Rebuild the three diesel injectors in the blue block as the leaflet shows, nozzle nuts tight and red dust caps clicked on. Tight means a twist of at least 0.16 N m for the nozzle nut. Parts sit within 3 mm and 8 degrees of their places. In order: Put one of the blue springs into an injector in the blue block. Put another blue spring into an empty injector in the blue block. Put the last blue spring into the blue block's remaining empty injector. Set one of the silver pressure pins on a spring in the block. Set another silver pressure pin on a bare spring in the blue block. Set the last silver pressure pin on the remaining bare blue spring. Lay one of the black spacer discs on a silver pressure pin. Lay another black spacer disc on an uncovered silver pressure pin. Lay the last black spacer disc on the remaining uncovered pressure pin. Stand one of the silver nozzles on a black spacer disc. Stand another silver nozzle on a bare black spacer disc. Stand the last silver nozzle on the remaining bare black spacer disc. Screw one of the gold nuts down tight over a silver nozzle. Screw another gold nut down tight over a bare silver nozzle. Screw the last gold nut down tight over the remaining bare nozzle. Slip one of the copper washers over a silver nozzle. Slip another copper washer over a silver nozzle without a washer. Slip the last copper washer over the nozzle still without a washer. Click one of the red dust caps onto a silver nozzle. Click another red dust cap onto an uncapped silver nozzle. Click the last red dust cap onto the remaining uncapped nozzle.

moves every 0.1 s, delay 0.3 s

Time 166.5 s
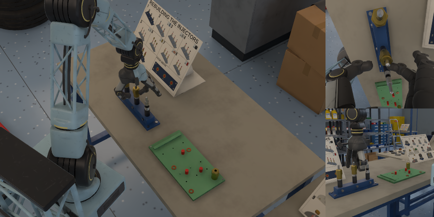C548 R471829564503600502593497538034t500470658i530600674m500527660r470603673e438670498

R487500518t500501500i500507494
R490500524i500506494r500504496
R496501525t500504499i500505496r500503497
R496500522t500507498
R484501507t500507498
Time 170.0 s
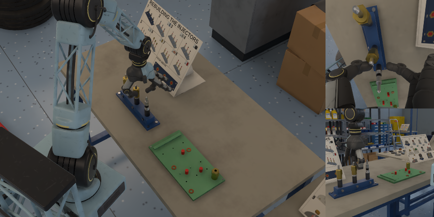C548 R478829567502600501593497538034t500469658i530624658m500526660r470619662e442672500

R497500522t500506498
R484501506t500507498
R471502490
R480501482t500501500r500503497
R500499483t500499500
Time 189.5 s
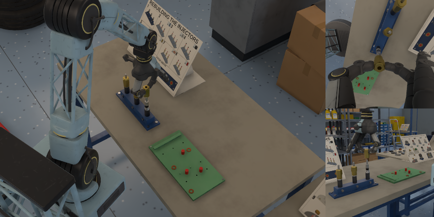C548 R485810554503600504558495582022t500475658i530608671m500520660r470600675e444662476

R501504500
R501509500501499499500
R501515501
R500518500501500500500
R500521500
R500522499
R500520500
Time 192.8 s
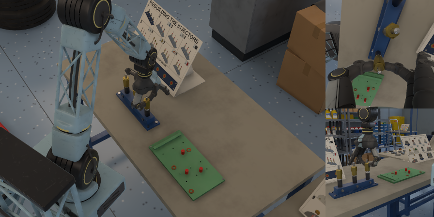C548 R485829554503600505566494575021t500475658i530608671m500520660r470600675e449667490

R500500500500527500500
R501498500500515500500
R500497500
hold
hold
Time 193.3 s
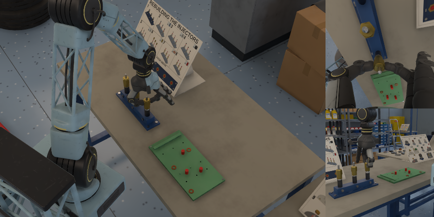C548 R485829553505600503596494527022t500475658i530608671m500520660r470600675e442668493

hold
R500500500499499501500t500503499m500495498
R500501500498499503500t500500499i500501500m500499500
R495502499t500499500m500501500
R491502497t500499500
R491501492t500499500i500500501m500500499
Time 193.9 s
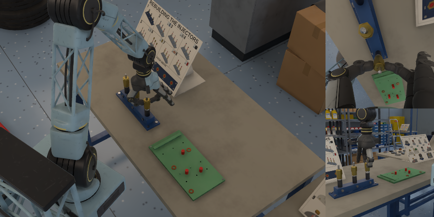C548 R485829553505600502596495526022t500474658i530608671m500520660r470600675e442668493

R494501488t500498500i500500501m500497499
R495502483t500495500i500501500m500498498r500502499
R498501483i500508494m500499497r500513492
R515499492t500497500i500513490r500518488
R531498503t500499500r500517488
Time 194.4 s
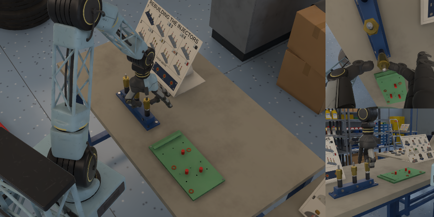C548 R483829550503600501596496526032t500473658i530607671m500529662r470600675e442668492

R522499512i500507494m500501500r500512491
R501500516i500505496m500501501r500508493
R490500520i500505496
R493500525t500502500r500502498
R499501526i500505495
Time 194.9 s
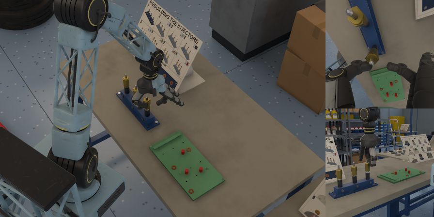C548 R490829550503600500596497526036t500469658i530616664m500528659r470621660e445668492

R500500522t500506498i500505496r500503497
R485501509t500507498i500505496r500505496
R470501494t500506498
R478501484t500501500i500503497
R498500482i500501499
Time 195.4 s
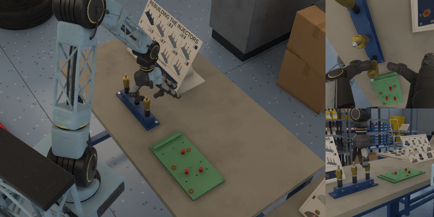C548 R487829561503600501596497526037t500468658i530621661m500528660r470620661e444671498

R509501481t500498501
R506501478m500497499
R501500478t500499500m500496499
R502500480m500494499
R517499490m500493499
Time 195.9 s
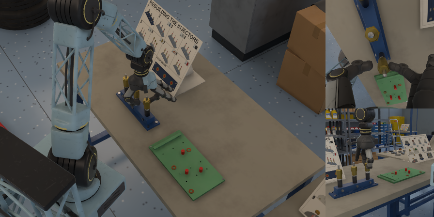C548 R482829553504600501596496527038t500470658i530625657m500532661r470623658e441668494

R531498503m500495499
R522499513m500499500
R501500516m500502500
R490499520m500502500
R492499527
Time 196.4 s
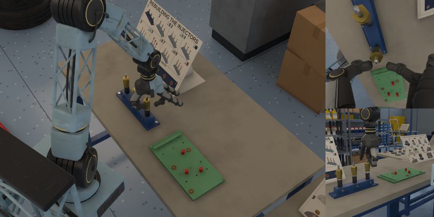C548 R490829548503600501596497526033t500470658i530625657m500526660r470623658e445668491

R499501527t500504498
R500500522t500506498
R485501508t500507498
R470501494
R478501484t500501500
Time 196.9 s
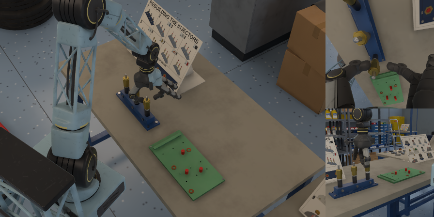C548 R487829559503600500596497527038t500466659i530625657m500528660r470623658e444670497

R498500482t500499500
R509501481
R507500478
R501500478m500496499
R502500480m500494498
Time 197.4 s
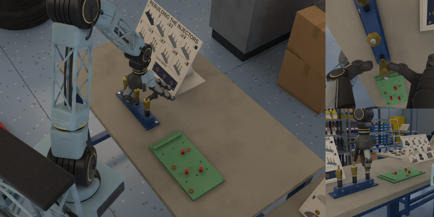C548 R481829555504600501596496527037t500471658i530625657m500531661r470623658e441669495

R517499490m500493498
R531498502
R521499513m500500501
R501500517
R490499520
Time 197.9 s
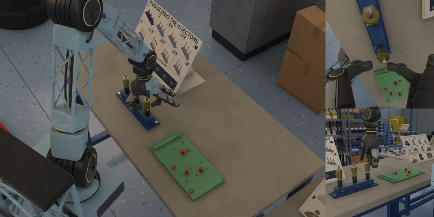C548 R486829547503600501596496527033t500470657i530625657m500527659r470623658e443667490

R493499527t500501500m500501500
R499501527t500504499
R500500522t500506499
R485501508
R471502494t500505499
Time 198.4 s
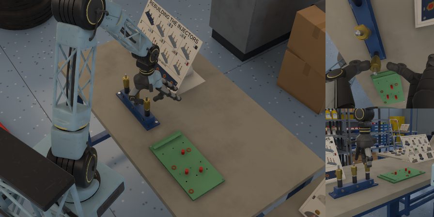C548 R487829555503600501596497527038t500465659i530625657m500527660r470623658e444669495

R478501484t500501500
R498499482t500499500
R509500481
R507501478
R501500478m500496499
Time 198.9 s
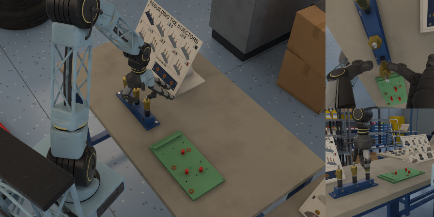C548 R479829557504600501596496527035t500471658i530625657m500529661r470623658e441669496

R502500479m500494498
R517499490m500493498
R531498503m500495498
R522499513m500499500
R501500516m500502501
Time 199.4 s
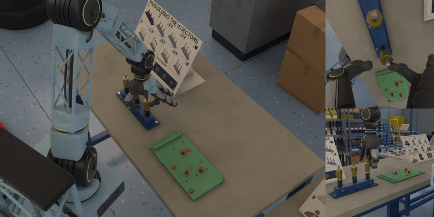C548 R483829547503600501596497526035t500470658i530625657m500529660r470623658e442667490

R490499520m500502501
R493499527
R499501527t500504498
R500500522t500506498
R485501508t500506498
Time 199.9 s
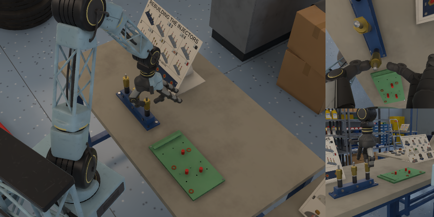C548 R487829554503600501596497527038t500466660i530625657m500528660r470623658e445669494

R471501494t500505498
R478501484t500501500
R498500482t500499500
R509501481
R507501477m500497499
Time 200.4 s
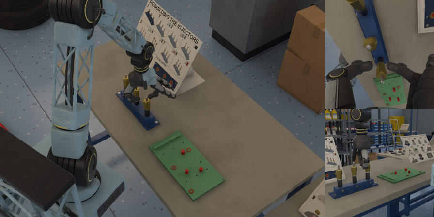C548 R480829558503600501596496526033t500471657i530625657m500528660r470623658e442670497

R501500478m500496499
R499500479m500494498
R498500486m500493498
hold
Rm500499500
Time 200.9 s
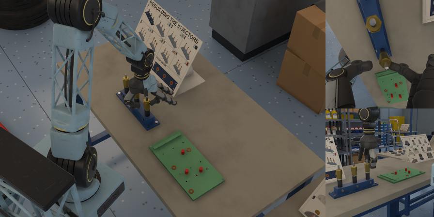C548 R482829550503600501596497527039t500470657i530625657m500532661r470623658e442667491

Rm500502500
R503500501
R519499504
R532499508
R522499513
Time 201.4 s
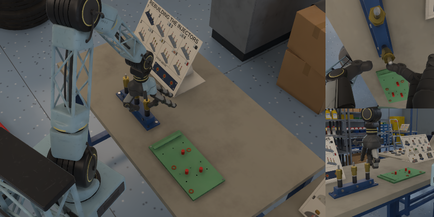C548 R482829546503600501596497526034t500470658i530625657m500527660r470623658e442666489

R500500516
R490500520
R493499526
R499501526t500504499
R500500522t500506499
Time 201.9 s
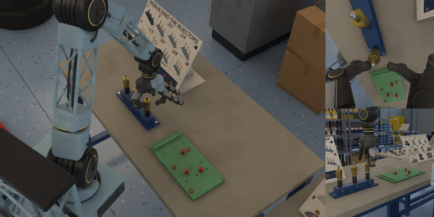C548 R489829550503600500596497527036t500468658i530625657m500528660r470623658e446669493

R485501508t500506499e489501505
R471501494t500505499
R478501485t500501500
R498500483t500499500
R509501481
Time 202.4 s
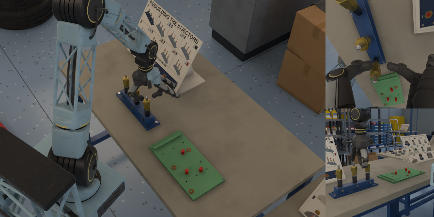C548 R483830560503600500596497526034t500470658i530625657m500528660r470623658e443671498

R507501477
R502500477m500496500
R500500480m500494499
R509499490m500494499
R518498504m500495499
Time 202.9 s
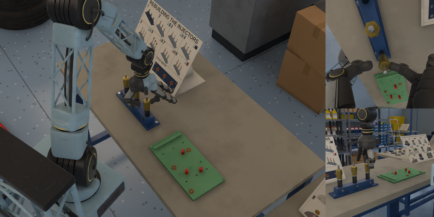C548 R482830551503600501596496527039t500470658i530625657m500532661r470623658e441668493

R515499518m500499500
R504500525m500501500
R500500528
R501500527
R493501514t500503499m500501500
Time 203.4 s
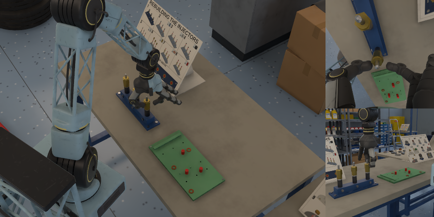C548 R487829551503600501596497526034t500469658i530625657m500526660r470623658e444668493

R481501497
R484500483
R496500476
R502500474
R501500474
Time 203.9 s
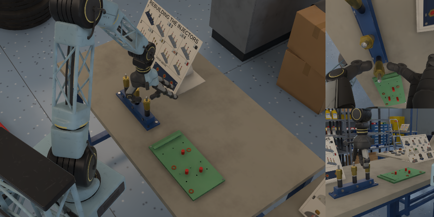C548 R482830558503600501596497526035t500470658i530625657m500528660r470623658e442670498

R508499485m500496499
R517499500
R514499516
R504499524
R500499528m500501500
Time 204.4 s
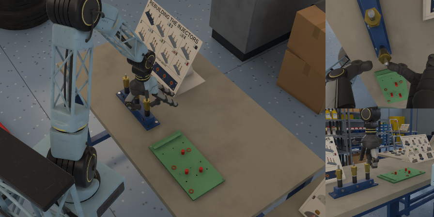C548 R485829547503600501596496526035t500470658i530625657m500528660r470623658e442667491

R502500528t500501500
R493502515t500503499
R482502498t500504498
R484500482t500502499
R496499476m500499500
